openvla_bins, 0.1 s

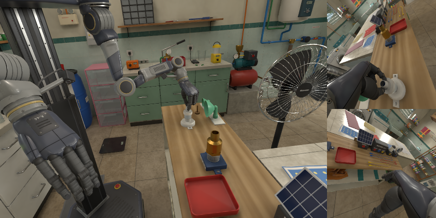R -182 130 348, 7 89 44, 83 20 -53, 96, tips 15 -12 123, 21 106 124, 4 106 125, -13 107 122, -28 104 102. L 132 -10 899, 6 89 45, -58 -34 74, 3, tips 6 -32 124, 24 -57 126, 7 -44 69, -10 -42 62, -22 -40 56. Base. Camera 501, -7 -89 -44

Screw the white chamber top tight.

128 128 128 128 128 128 255 128 128 128 128 128 128 128 128 128 128 128 128 128 128 128 128 128 128 128 128 128 0 120 144 132 135 114 134 128 128 128 128 128 128 128 128 128 128 128 128
